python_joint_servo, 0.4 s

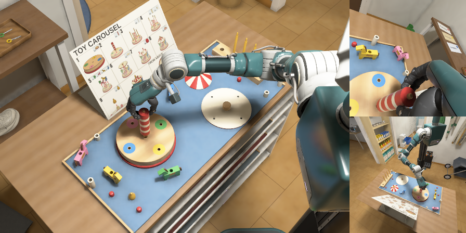R joints -5 46 4 108 47 -64 0, 477 -338 188, 0 0 -100, 98 19 0, 27, tips 15 25 124, 24 67 125, 6 66 125, -10 43 56, -22 41 51. Torso joints 891. Base. Camera 392 365 1193, -1 -56 -83, -100 2 1
arm.servo_j([-0.080, 0.800, 0.077, 1.892, 0.825, -1.120, -0.008])
arm.gripper.move(0.027)
arm.move_thumb(0.015, 0.025, 0.124)
arm.move_index(0.024, 0.067, 0.125)
arm.move_middle(0.006, 0.066, 0.125)
arm.move_ring(-0.010, 0.043, 0.056)
arm.move_little(-0.022, 0.041, 0.051)
torso.move(0.891)
base.move(0.000, 0.000, 0.000)

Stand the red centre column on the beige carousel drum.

arm.servo_j([-0.070, 0.783, 0.047, 1.865, 0.799, -1.104, -0.014])
arm.gripper.move(0.012)
arm.move_thumb(0.016, 0.041, 0.120)
arm.move_index(0.023, 0.058, 0.123)
arm.move_middle(0.006, 0.058, 0.123)
arm.move_little(-0.021, 0.041, 0.051)
